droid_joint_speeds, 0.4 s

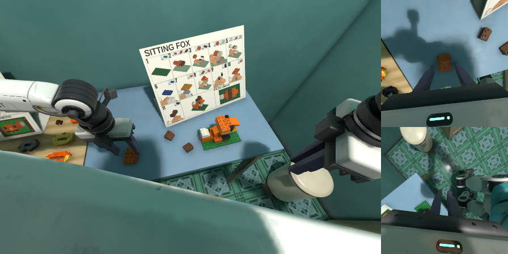R joints 85 61 -72 138 -82 101 5, 300 -220 168, 0 0 -100, -95 31 0, 17. L joints 105 73 -124 140 -103 74 82, 285 276 47, 0 0 -100, 25 -97 0, 64. Torso joints 313. Head 12 57. Camera 138 15 508, 53 11 -84, 21 -98 0

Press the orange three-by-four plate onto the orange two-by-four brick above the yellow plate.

[0.00, 0.00, 0.00, 0.00, 0.00, 0.00, 0.00, 0.87, -0.13, -0.04, -0.04, -0.05, -0.14, -0.10, 0.04, 0.50, 0.000, 0.00, 0.00]
